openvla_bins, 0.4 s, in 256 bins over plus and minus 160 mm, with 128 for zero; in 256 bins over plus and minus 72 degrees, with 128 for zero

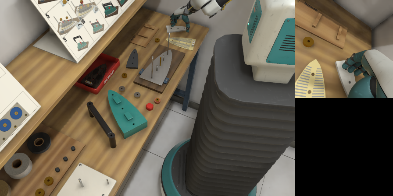R 175 -379 1519, 6 64 76, -78 -45 44, 78, tips 15 1 125, 21 93 126, 4 93 125, -12 94 122, -28 95 107. Base. Camera 1035, 1 -61 -79

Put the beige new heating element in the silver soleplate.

126 136 129 125 106 96 207 128 128 128 128 128 128 128 128 128 128 128 128 128 128 128 128 128 128
